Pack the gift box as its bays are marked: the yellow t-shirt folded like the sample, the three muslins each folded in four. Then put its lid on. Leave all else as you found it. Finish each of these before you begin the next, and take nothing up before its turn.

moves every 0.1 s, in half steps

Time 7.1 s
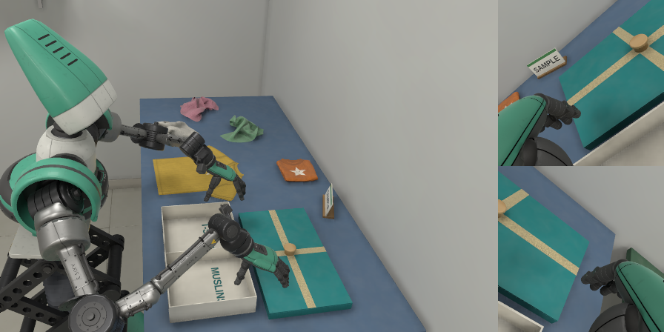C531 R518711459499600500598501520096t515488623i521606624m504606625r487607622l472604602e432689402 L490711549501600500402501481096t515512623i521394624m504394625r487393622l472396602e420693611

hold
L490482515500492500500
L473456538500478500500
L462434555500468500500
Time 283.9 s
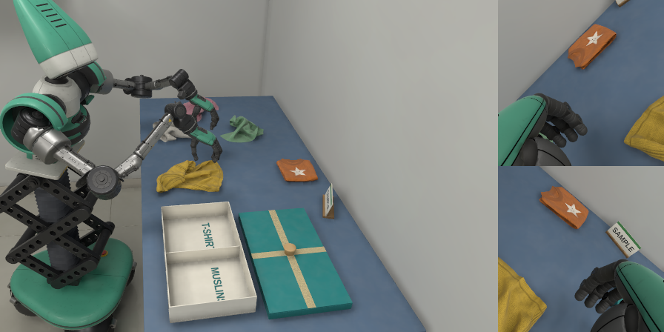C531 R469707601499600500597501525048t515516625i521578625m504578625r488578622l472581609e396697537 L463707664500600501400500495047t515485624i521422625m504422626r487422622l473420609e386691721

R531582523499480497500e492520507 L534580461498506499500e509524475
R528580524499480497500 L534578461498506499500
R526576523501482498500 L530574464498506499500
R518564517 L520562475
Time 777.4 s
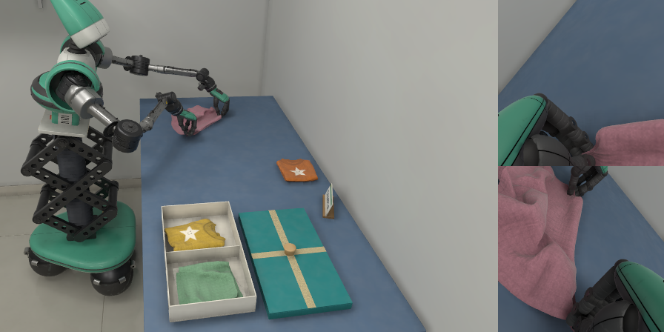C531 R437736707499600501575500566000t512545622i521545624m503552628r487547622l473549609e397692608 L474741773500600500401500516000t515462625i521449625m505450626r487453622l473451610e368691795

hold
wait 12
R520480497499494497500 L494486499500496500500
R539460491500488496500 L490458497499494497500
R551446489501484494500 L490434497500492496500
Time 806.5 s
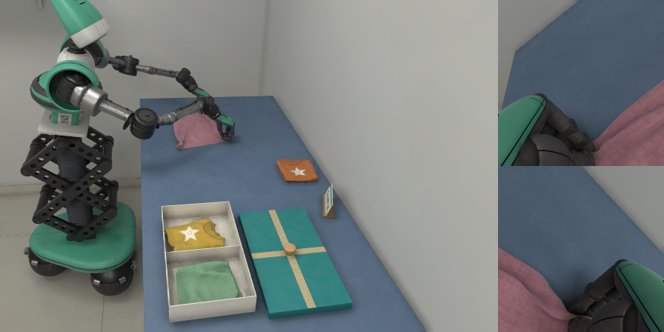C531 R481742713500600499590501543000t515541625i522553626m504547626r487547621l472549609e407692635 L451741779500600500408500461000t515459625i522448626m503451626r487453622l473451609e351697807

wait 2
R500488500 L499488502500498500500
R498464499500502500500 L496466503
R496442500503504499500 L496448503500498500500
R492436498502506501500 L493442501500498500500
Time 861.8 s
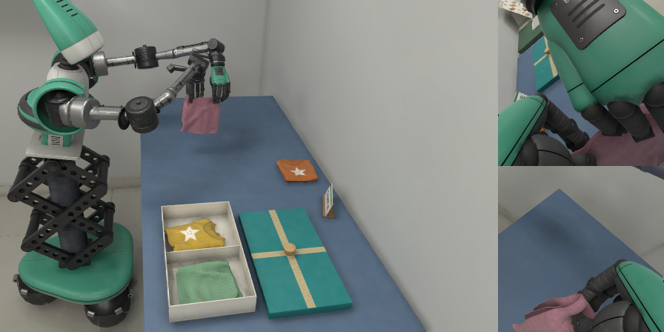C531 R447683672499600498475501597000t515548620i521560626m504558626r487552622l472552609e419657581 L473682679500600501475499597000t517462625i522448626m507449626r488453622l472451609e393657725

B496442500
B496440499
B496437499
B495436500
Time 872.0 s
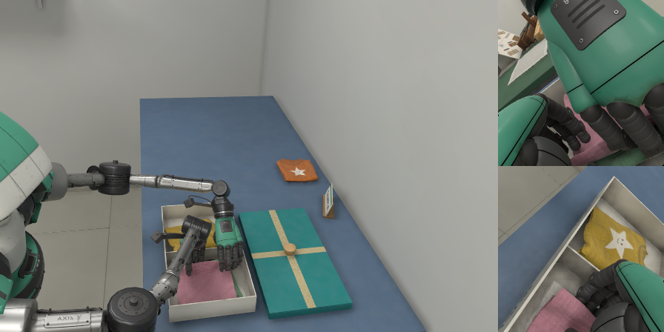C531 R466734489504599485475516596026t515526624i521567625m504567625r488566622l472568609e452675393 L492733496504599485475515596026t515473624i521431626m504433625r487433623l472432610e405689534

Rt500499500m500501500
Rm500499500 Lt500499500i500502500m500501500
hold
hold
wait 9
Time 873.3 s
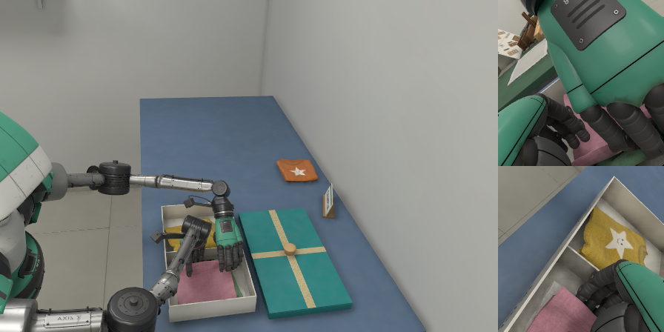C531 R466734489504599485475516596028t515525624i521568625m504568625r488568622l473570610e452675393 L492733496504599485475515596027t515475624i521432625m504432625r487432621l473430609e405689534

R499476506 L499478502498500499500
R498454512 L498454504496500498500e497480510
R497440514502502501500 L498438504500500500500e501470512
R496440507506502501500 L498440504508500502500
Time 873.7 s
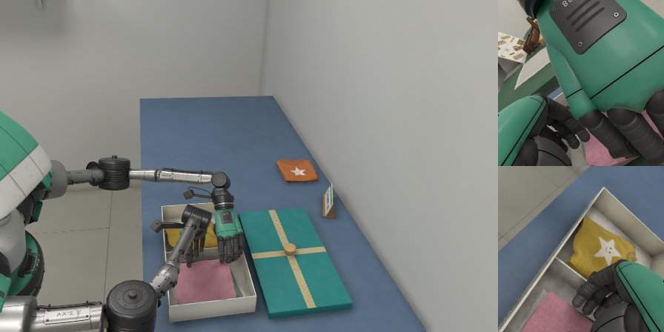C531 R466726491503599485476515596028t515525624i521568625m504568625r488568622l473570610e452672394 L492725496504599485475516596027t515475624i521432625m504432625r487432621l473430609e405686535

R498440504512500504500 L499442502512500504500
R499438502514500503500 L501438503512500502500
R499440502512500502500e506480485 L498438504512500504500
R498440504512500502500e505478487 L497440505512500504500
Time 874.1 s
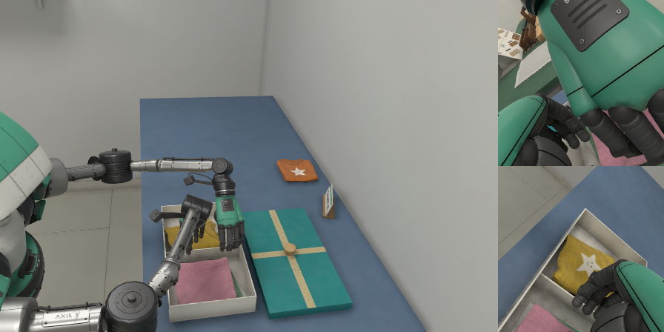C531 R466715492502600493476507597028t515525624i521568625m504568625r488568622l473570610e453669391 L492714497502600492475508597027t515475624i521432625m504432625r487432621l473430609e407680536

R498440504512500504500 L498440504512500504500
R499442502512500504500 L498442504512498502500
R500458487508506502500 L494456506508488502500
R504474471502514501500 L490472510504476502500
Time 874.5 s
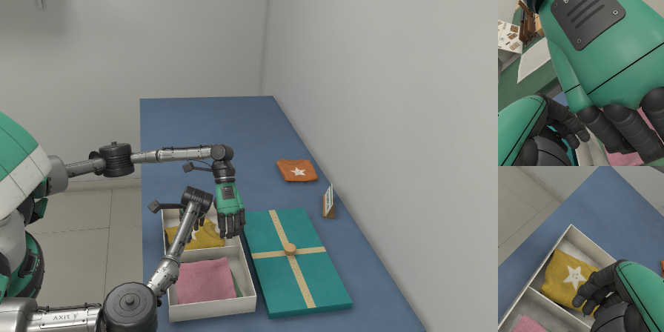C531 R466704491500600501478499598028t515525624i521568625m504568625r488568622l473570610e454666388 L491703499500600500470500595027t515475624i521432625m504432625r487432621l473430609e408674536

R504482459500518500500 L487482516500470500500
R505482457500518500500 L487482516500468500500
R505482457500516500500 L487482516500468500500
R504484459499516502500e501482455 L486482513500468500500e465488527
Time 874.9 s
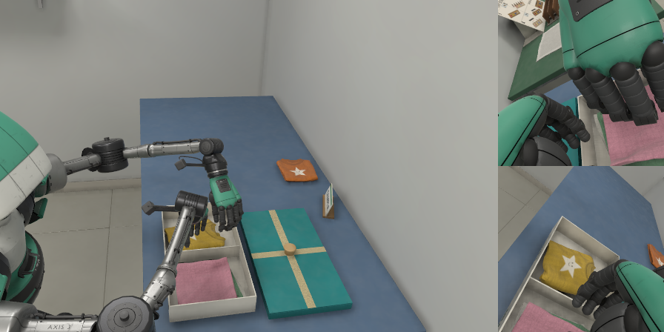C531 R467701483500600501489499599028t515525624i521568625m504568625r488568622l473570610e455664378 L489700501500600500452500588027t515474624i521432625m504432625r487432621l473430609e402673542

R505484460500516500500 L486484513500468500500
R505482460500518500500 L486482513500468500500
R505482457500518500500 L488482514500468500500
R505482457499518502500 L488482514500468500500
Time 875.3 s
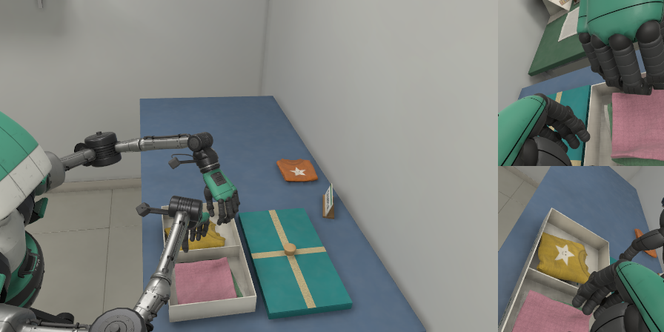C531 R468697474500600501503499600028t515525624i521568625m504568625r488568622l473570610e455661368 L486696505500600500431500573027t515474624i521432625m504432625r487432621l473430609e395671546

R505482457500516500500 L486482513500468500500
R504484459500516500500 L485484515500468500500
R501488455500516500500 L487486516500466500500
R499492452499514502500 L489488512500466500500
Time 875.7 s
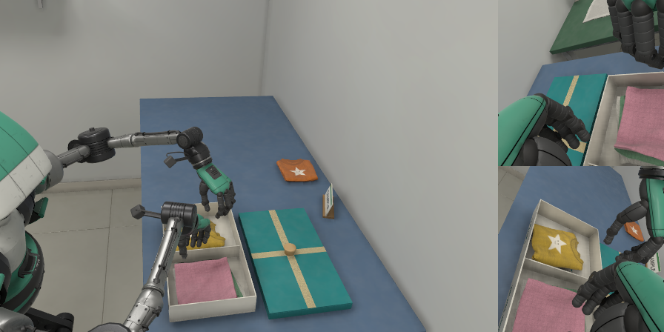C531 R469694465500600501515499599028t515525624i521568625m504568625r488568622l473570610e453659360 L483693508500600500416500555027t515474624i521432625m504432625r487432621l473430609e390670549

R498496449499514502500e487492452 L488490510500466500500
R498496449498514499500e484488453 L487490511500466500500
R498496449498514499500 L487490511500464500500
R498494449500514500500 L487488511500464500500
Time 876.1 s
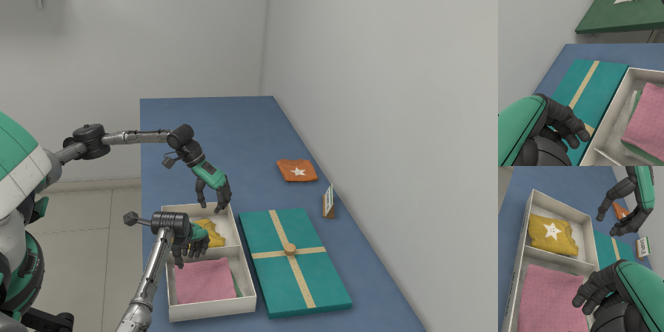C531 R468694456501600500523499597028t515525624i521568625m504568625r488568622l473570610e450658350 L481691510500600499407500536027t515474624i521432625m504432625r487432621l473430609e385668551

R496498448499514502500 L487492511502464501500
R498496449500514500500 L489490512502464501500
R498496449500514500500 L490490510500466500500
R498496449500514500500 L487490511500466500500
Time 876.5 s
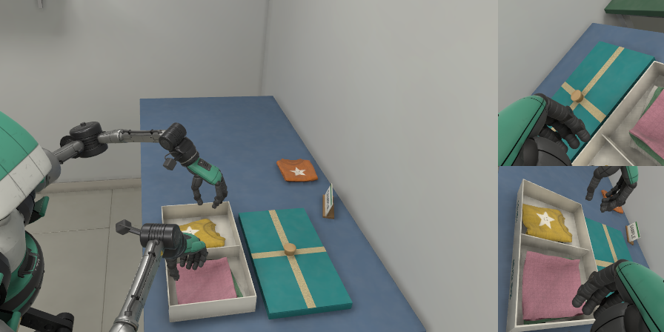C531 R468693446501600501533499595028t515525624i521568625m504568625r488568622l473570610e445658340 L479690512500600500401500511027t515474624i521432625m504432625r487432621l473430609e383667552

R498496449499514502500 L487490511500466500500
R498496449499514502500 L487490511500464500500
R498496449499514502500 L487492511502464501500e496488503
R499498452498512499500e471496462 L488492510502466501500
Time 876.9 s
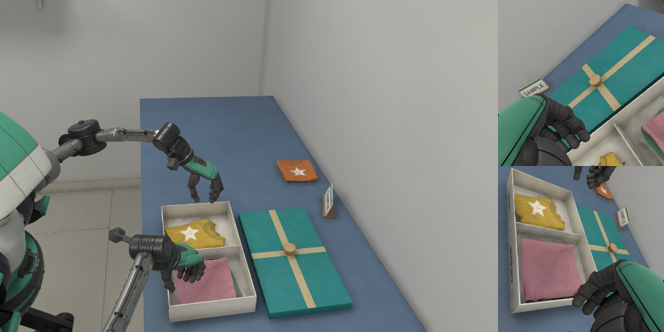C531 R467692434500600501543499590028t515525624i521568625m504568625r488568622l473570610e440659331 L476688515500600500401500483027t515474624i521432625m504432625r487432621l473430609e382666553

R499498468498508499500e479492475 L493492505500480500500
L496496503500492500500
L499500502
hold
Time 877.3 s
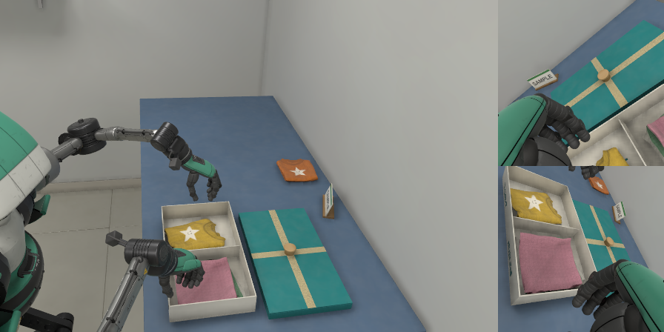C531 R467692431500600500545500589028t515525624i521568625m504568625r488568622l473570610e437658328 L475687515500600500403500477027t515474624i521432625m504432625r487432621l473430609e382664553

hold
B502500500
B508500500
B517500500
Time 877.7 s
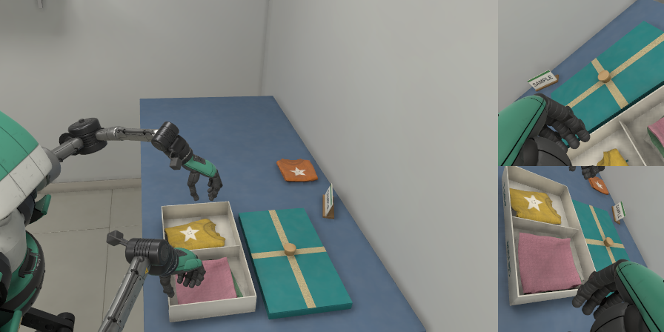C531 R468692431501600500545500589028t515525624i521568625m504568625r488568622l473570610e438658328 L476686515501600500403501477027t515474624i521432625m504432625r487432621l473430609e383664553

B526500500
B532500500
B535501500
B534501500
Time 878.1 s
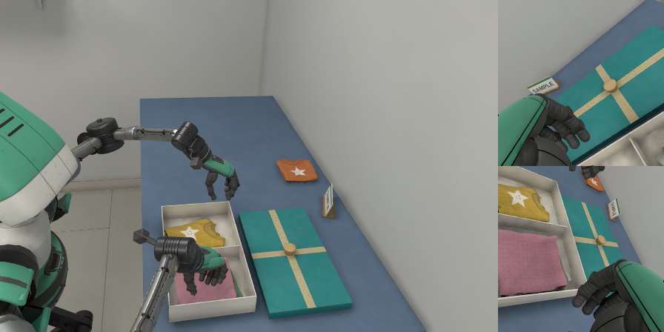C531 R482692435500600500545500589028t515525624i521568625m504568625r488568622l473570610e450658331 L490687518500600500403500477027t515474624i521432625m504432625r487432621l473430609e395664556

B530500500
B523500500
B515500500
hold
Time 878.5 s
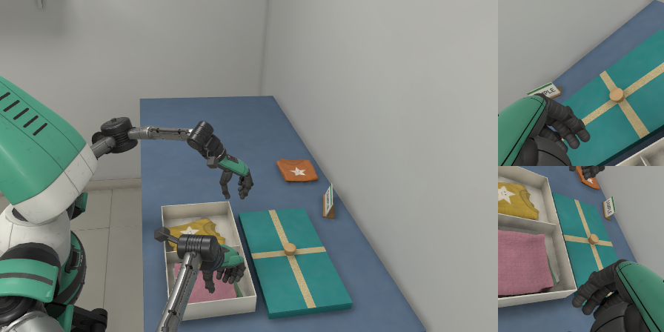C531 R491693437500600500545500589028t515525624i521568625m504568625r488568622l473570610e459658333 L499687520500600500403500477027t515474624i521432625m504432625r487432621l473430609e404664558

hold
hold
hold
hold
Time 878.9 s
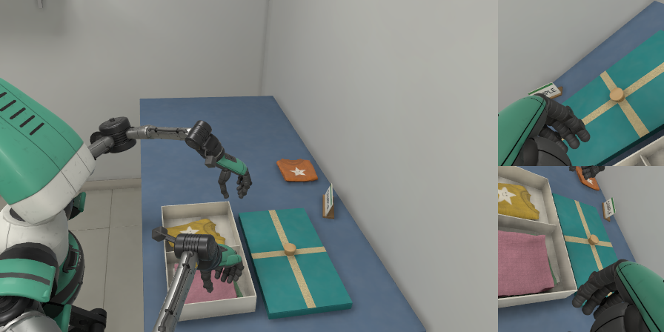C531 R489692436500600500545500589028t515525624i521568625m504568625r488568622l473570610e459658333 L497687520500600500403500477027t515474624i521432625m504432625r487432621l473430609e404664558

hold
hold
hold
hold
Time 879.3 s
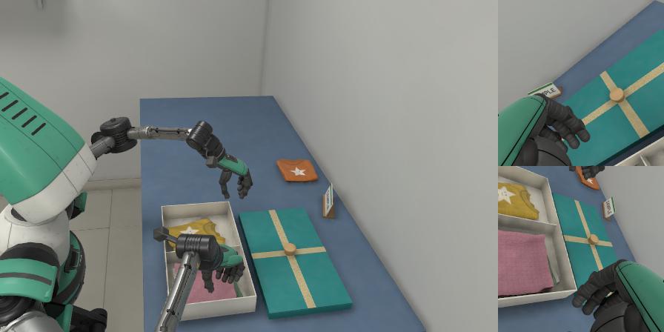C531 R490692437500600500545500589028t515525624i521568625m504568625r488568622l473570610e460658333 L498687520500600500403500477027t515474624i521432625m504432625r487432621l473430609e405664558

Lt500502501i500497501m500499501
Lt500511502i501486503m500492502r501507497l501502499
Lt500524501i502473501m501479502r502522482l504517492
Lt500532499i502471499m502469501r503529460l506528477
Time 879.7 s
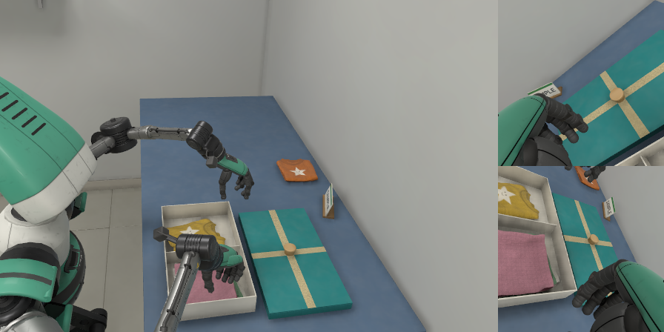C531 R490692437500600500545500589028t515525624i521568625m504568625r488568622l473570610e460658333 L498687520500600500403500477060t515490626i522412628m504418628r489448611l475441605e405664558

Lt500527497i502476496m502470498r502519453l505527460
Li501487497r501507468l503515463
Lt500507498l501504477
Lr500500497
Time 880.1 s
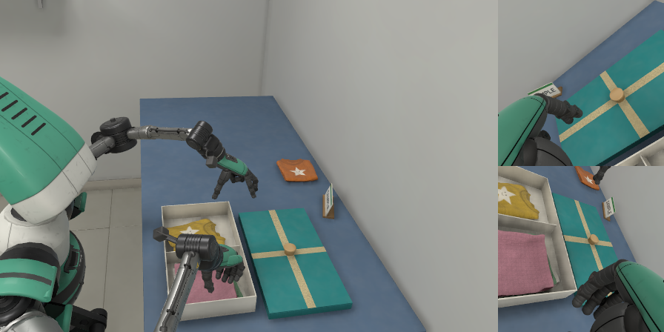C531 R490692437500600500545500589028t515525624i521568625m504568625r488568622l473570610e460658333 L498687520500600500403500477096t515512623i524395625m506394625r490461571l479462564e405664558

L500500500t500496501i500501500m500501500r500499495l500499494
L519512499t500489501i500508501m500507500l500499496
L546528499t500484501i500512501m500512500r500499497
L564542498t500487500i500513500m500512500
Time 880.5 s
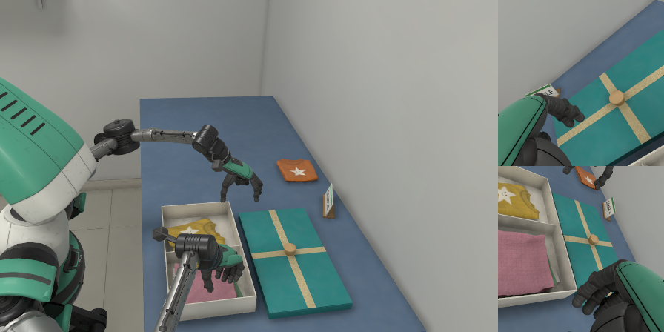C531 R490692437500600500545500589028t515525624i521568625m504568625r488568622l473570610e460658333 L503691520500600500403500477080t515499624i524405626m506403625r490460566l479461560e408665557

L569544498t500489500i500511500m500512500
L569544498i500504500m500511500
L569542498i500505500m500505500
L569544498t500498500i500501500m501500500
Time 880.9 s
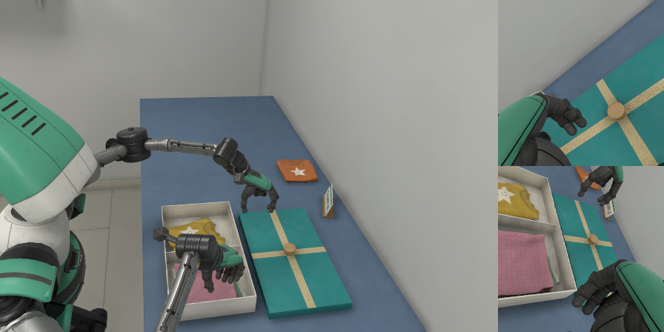C531 R490692437500600500545500589028t515525624i521568625m504568625r488568622l473570610e460658333 L518699520500600500403500477063t515491624i524413625m506413625r490460566l479461560e418669552

L569544498t500492500i500503500m500501500r500500499l500500499
L563544497t501500500m500502500r500499500l500499500e541510470
L554544497t500495500i500504500m500504500r500500499l500500499e535508473
L548544496t500504500i500501500m500502500r500500501l500500501
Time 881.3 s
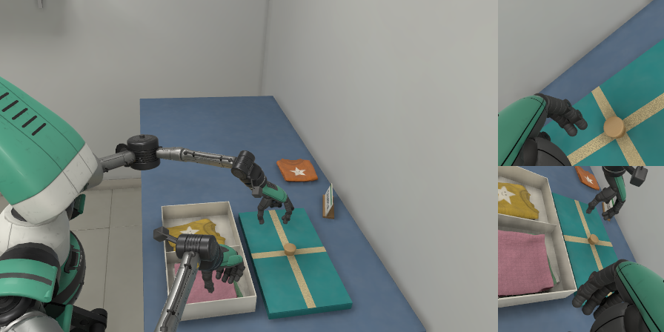C531 R490692437500600500545500589028t515525624i521568625m504568625r488568622l473570610e460658333 L530709519499600500403499477056t515487624i524416625m506415625r490460565l479461559e426671545

L546546495
L546546495
L543546496
L544546494
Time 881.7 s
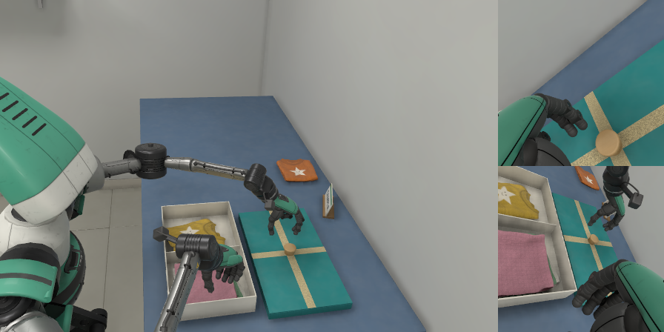C531 R490692437500600500545500589028t515525624i521568625m504568625r488568622l473570610e460658333 L539718518500600500403500477060t515491624i524416626m506416625r490460566l478461560e433674539

L544544494
L531534496
hold
L502502501
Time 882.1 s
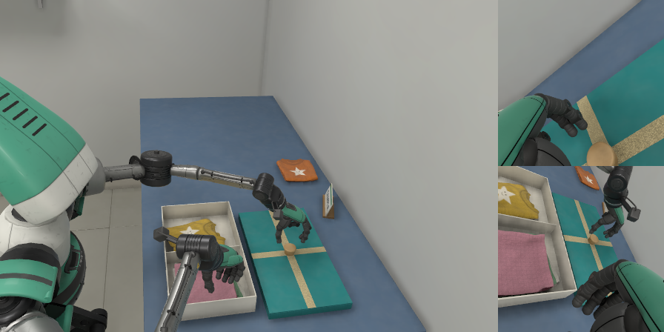C531 R490692436500600500545500589028t515525624i521568625m504568625r488568622l473570610e460658333 L545724518500600500403500477060t515491624i524416626m506416625r490460566l478461560e438677533

hold
L500498500
hold
L500500500
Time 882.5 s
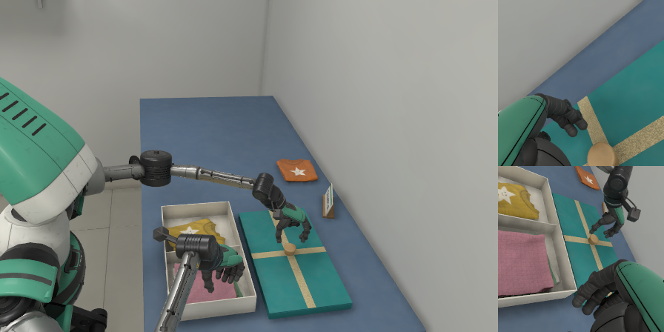C531 R490692437500600500545500589028t515525624i521568625m504568625r488568622l473570610e460658333 L545724518500600500403500477060t515491624i524416626m506416625r490460566l478461560e438677533

L500504500
L500510500
L500512500
L500512500
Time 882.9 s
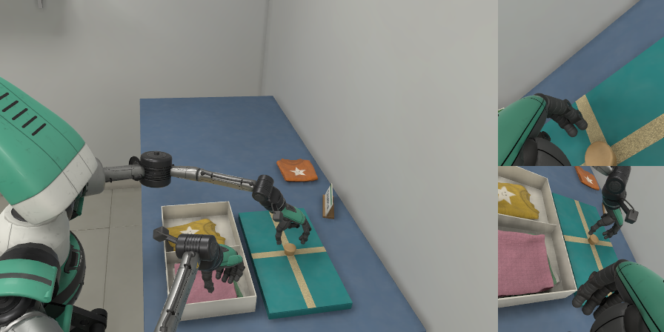C531 R490692437500600500545500589028t515525624i521568625m504568625r488568622l473570610e460658333 L545725518500600500403500477060t515491624i524416626m506416625r490460566l478461560e438677532

L500512500
L500512500
L500512500
L500510500
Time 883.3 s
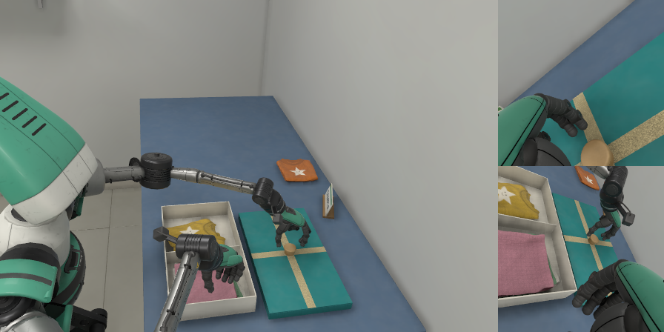C531 R490692437500600500545500589028t515525624i521568625m504568625r488568622l473570610e460658333 L545728518500600500403500477060t515491624i524416626m506416625r490460566l478461560e438679532

L500512500
L500512500
L500512500
L500510500
